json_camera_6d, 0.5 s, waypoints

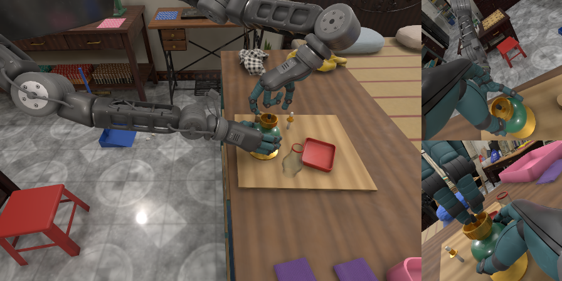R 161 -24 672, 69 -9 72, 64 53 -56, 71, tips 15 4 125, 21 90 125, 4 90 125, -12 84 122. L 159 -90 610, 3 71 70, 99 -10 6, 62, tips 15 -8 124, 24 -85 125, 6 -86 126, -10 -40 66. Base. Camera 541, -2 -71 -70
{"right": {"position": [0.161, -0.024, 0.672], "rotation": [0.328, -0.846, -0.420, 0.645, 0.525, -0.556], "gripper": 0.071, "thumb": [0.015, 0.004, 0.125], "index": [0.021, 0.090, 0.125], "middle": [0.004, 0.090, 0.125], "ring": [-0.012, 0.084, 0.122]}, "left": {"position": [0.159, -0.090, 0.610], "rotation": [-0.118, -0.697, 0.707, 0.993, -0.103, 0.064], "gripper": 0.062, "thumb": [0.015, -0.008, 0.124], "index": [0.024, -0.085, 0.125], "middle": [0.006, -0.086, 0.126], "ring": [-0.010, -0.040, 0.066]}, "base": [0.000, 0.000, 0.000]}

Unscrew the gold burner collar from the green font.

{"right": {"position": [0.160, -0.024, 0.671], "rotation": [0.332, -0.847, -0.415, 0.646, 0.525, -0.555], "gripper": 0.057, "thumb": [0.018, 0.052, 0.115], "index": [0.020, 0.061, 0.122], "middle": [0.005, 0.073, 0.123], "ring": [-0.012, 0.084, 0.122]}, "left": {"position": [0.160, -0.086, 0.615], "rotation": [-0.078, -0.702, 0.708, 0.997, -0.074, 0.037], "gripper": 0.057, "thumb": [0.015, -0.013, 0.124], "index": [0.024, -0.080, 0.125], "middle": [0.006, -0.081, 0.126], "ring": [-0.010, -0.041, 0.066]}, "base": [0.000, 0.000, 0.000]}
